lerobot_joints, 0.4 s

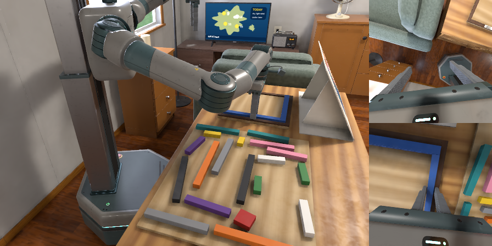R joints 70 38 -73 97 -105 96 82, 627 -219 31, 0 0 -100, -44 -90 0, 27. L joints 107 68 -78 125 112 -108 62, 433 360 293, 0 0 -100, 0 -100 0, 128. Torso joints 580. Base. Camera 276 -1203 595, 5 86 -51, 100 -7 -3
{"right_j1.pos": 70.4, "right_j2.pos": 38.1, "right_j3.pos": -73.2, "right_j4.pos": 96.8, "right_j5.pos": -104.6, "right_j6.pos": 96.0, "right_j7.pos": 82.0, "right_grip.pos": 21, "left_j1.pos": 106.6, "left_j2.pos": 67.6, "left_j3.pos": -78.0, "left_j4.pos": 125.1, "left_j5.pos": 111.7, "left_j6.pos": -108.2, "left_j7.pos": 61.7, "left_grip.pos": 100, "t1.pos": 580.5, "forward.pos": 0.0, "left.pos": 0.0, "turn_left.pos": 0.0}

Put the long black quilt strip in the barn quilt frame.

{"right_j1.pos": 72.2, "right_j2.pos": 38.7, "right_j3.pos": -72.6, "right_j4.pos": 97.7, "right_j5.pos": -102.9, "right_j6.pos": 97.7, "right_j7.pos": 79.0, "right_grip.pos": 21, "left_j1.pos": 106.6, "left_j2.pos": 67.6, "left_j3.pos": -77.9, "left_j4.pos": 125.2, "left_j5.pos": 111.7, "left_j6.pos": -108.2, "left_j7.pos": 61.7, "left_grip.pos": 100, "t1.pos": 580.5, "forward.pos": 0.1, "left.pos": 0.0, "turn_left.pos": 0.0}
